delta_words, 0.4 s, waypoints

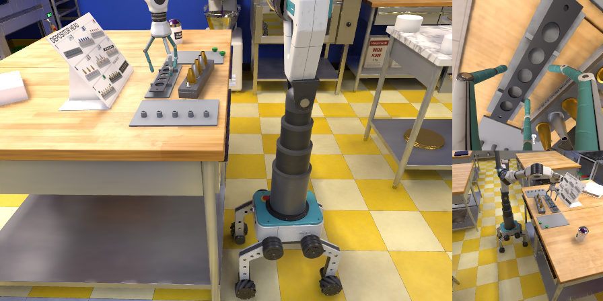R -270 487 1353, 0 100 0, 100 0 -3, 104, tips 0 -58 200, 50 29 200, -50 29 200. Base. Camera 1438, -1 56 83, 100 2 0

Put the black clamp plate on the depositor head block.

R right 3 down 20 away 1 open 1t500500500i500500500m500500500 B500500500
